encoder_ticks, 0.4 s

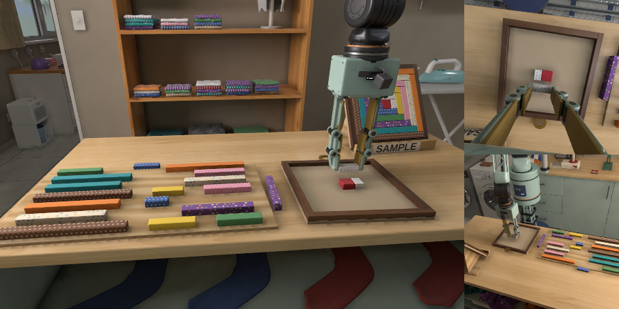R joints -17 47 106 1 27 18, 754 224 64, 0 1 -100, 3 100 1, 48. Torso joints 223. Base. Camera 105 560 371, 91 -7 -40, -8 -100 0
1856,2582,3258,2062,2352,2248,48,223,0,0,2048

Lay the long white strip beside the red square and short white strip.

1853,2585,3256,2051,2352,2261,41,223,0,0,2048
